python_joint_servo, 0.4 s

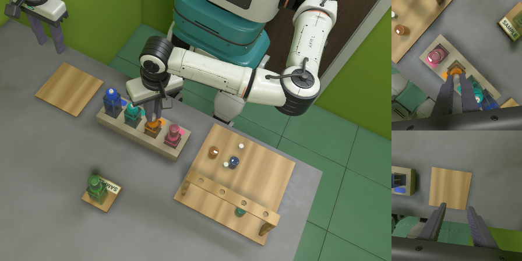R joints 91 64 -79 106 -86 101 -140, 432 -324 188, 0 0 -100, 6 -100 0, 47. L joints 93 14 -91 92 -87 89 -46, 440 9 134, 0 -1 -100, 84 -55 0, 14. Torso joints 375. Base. Camera 869 256 1008, -46 -13 -88, -49 86 13
right.servo_j([1.596, 1.112, -1.386, 1.855, -1.500, 1.768, -2.451])
right.gripper.move(0.047)
left.servo_j([1.621, 0.249, -1.592, 1.597, -1.519, 1.557, -0.803])
left.gripper.move(0.014)
torso.move(0.375)
base.move(0.000, 0.000, 0.000)

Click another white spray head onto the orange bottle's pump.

right.servo_j([1.596, 1.107, -1.387, 1.847, -1.500, 1.769, -2.455])
left.servo_j([1.591, 0.245, -1.614, 1.588, -1.545, 1.531, -0.809])
left.gripper.move(0.000)
